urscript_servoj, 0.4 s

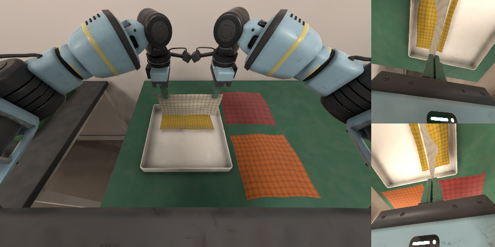R joints 119 22 -79 80 88 -101 -34, 576 -112 177, 1 1 -100, 100 2 1, 2. L joints 120 17 -79 76 88 -101 -30, 576 79 175, 0 0 -100, -100 -1 0, 2. Torso joints 384. Base. Head 0 52. Camera 198 0 480, 62 0 -79, 0 -100 0
servoj([2.0825, 0.3907, -1.3723, 1.3990, 1.5406, -1.7628, -0.5854]) # right
rq_move(251) # right
servoj([2.0879, 0.2988, -1.3849, 1.3311, 1.5394, -1.7608, -0.5286]) # left
rq_move(251) # left
set_torso([0.384])
set_base([0.000, 0.000, 0.0000])
set_head([0.0006, 0.9060])

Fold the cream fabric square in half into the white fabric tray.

servoj([2.0748, 0.4692, -1.3663, 1.6498, 1.5868, -1.7680, -0.4097]) # right
rq_move(254) # right
servoj([2.0807, 0.3945, -1.3819, 1.5978, 1.5880, -1.7655, -0.3535]) # left
rq_move(250) # left
